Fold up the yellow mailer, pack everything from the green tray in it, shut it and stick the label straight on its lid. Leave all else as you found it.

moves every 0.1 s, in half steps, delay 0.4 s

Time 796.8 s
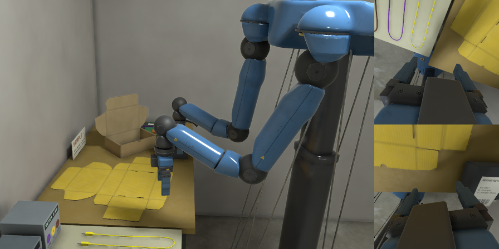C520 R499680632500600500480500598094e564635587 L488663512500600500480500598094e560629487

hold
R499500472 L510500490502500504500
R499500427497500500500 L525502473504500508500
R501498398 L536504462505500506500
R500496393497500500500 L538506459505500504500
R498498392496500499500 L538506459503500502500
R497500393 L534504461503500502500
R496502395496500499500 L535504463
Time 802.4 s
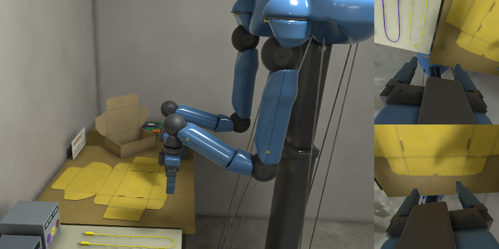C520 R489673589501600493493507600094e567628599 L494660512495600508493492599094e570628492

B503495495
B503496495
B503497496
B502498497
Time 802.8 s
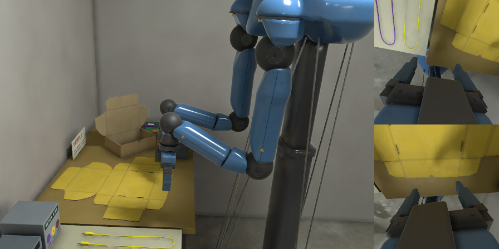C520 R487673593500600493495507600094e566628602 L491660517496600508495492600094e567628495

B501498498
hold
hold
hold
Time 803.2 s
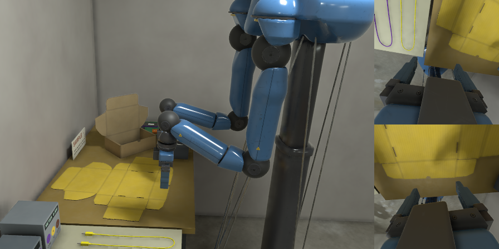C520 R486673597500600493497507600094e565628604 L489660520496600508497492600094e564628497

hold
hold
hold
hold
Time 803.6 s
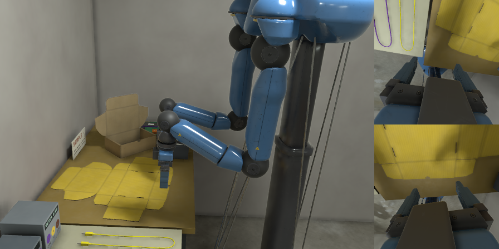C520 R487673597500600493497507600094e565628605 L488660520496600508497492600094e564628497

hold
hold
hold
hold
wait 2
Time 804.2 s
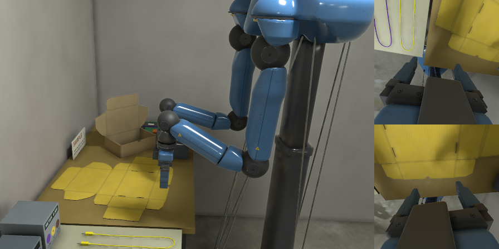C520 R487673597500600493497507600094e565628605 L488660520496600508497492600094e564628497

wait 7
B500499499
B498492495
B495482488
B492471482
B490465478
B490464477
B491469480
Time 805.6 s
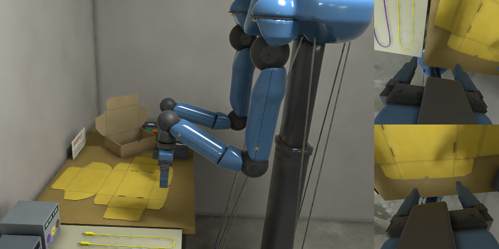C520 R488673601500600494499506600094e567628609 L488660524496600509499491600094e564628501

B494479486
B498492494
hold
hold
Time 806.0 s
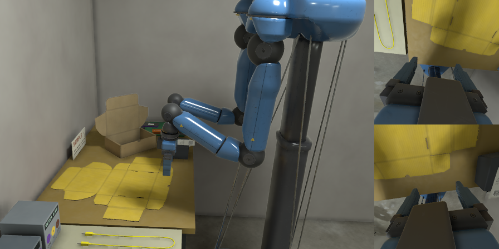C520 R495673623500600493505507600094e573628621 L491659546496600508505492600094e564628514

hold
hold
hold
hold
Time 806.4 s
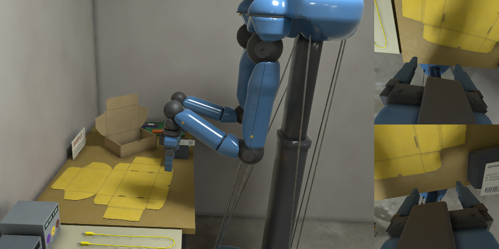C520 R497673627500600493506507600094e576628628 L492660550496600508507492599094e565628521

hold
hold
hold
R479522494 L479536494
